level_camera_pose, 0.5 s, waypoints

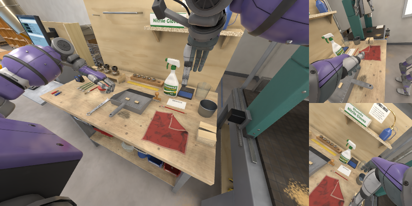R 113 157 314, 0 100 0, 43 0 90, 96, tips 15 -12 123, 21 106 124, 4 106 125, -13 107 122. L -263 309 403, 1 96 -29, -97 -6 -23, 0, tips 64 -96 79, 23 -80 105, 5 -84 111, -13 -78 106. Camera 1396, 0 67 74, 100 0 0
R528539328500600500543500590096t500500500i500500500m500500500r500500500 L434577351501596471403494477000t500500500i500500500m500500500r500500500

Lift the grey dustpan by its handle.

L439595347523593470407530521000m500500501
